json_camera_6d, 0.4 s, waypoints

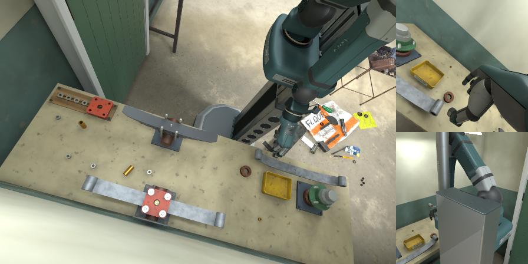R 303 52 783, -14 39 91, -24 88 -41, 45, tips 16 6 120, 15 87 121, 7 44 74. Base. Camera 866, 21 -36 -91
{"arm": {"position": [0.303, 0.052, 0.783], "rotation": [0.960, 0.278, 0.029, -0.243, 0.880, -0.409], "gripper": 0.045, "thumb": [0.016, 0.006, 0.120], "index": [0.015, 0.087, 0.121], "middle": [0.007, 0.044, 0.074]}, "base": [0.000, 0.000, 0.000]}

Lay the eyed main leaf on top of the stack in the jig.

{"arm": {"position": [0.286, 0.083, 0.868], "rotation": [0.960, 0.278, 0.029, -0.242, 0.880, -0.409], "gripper": 0.045, "thumb": [0.015, 0.007, 0.120], "index": [0.015, 0.088, 0.121], "middle": [0.007, 0.044, 0.074]}, "base": [0.000, 0.000, 0.000]}
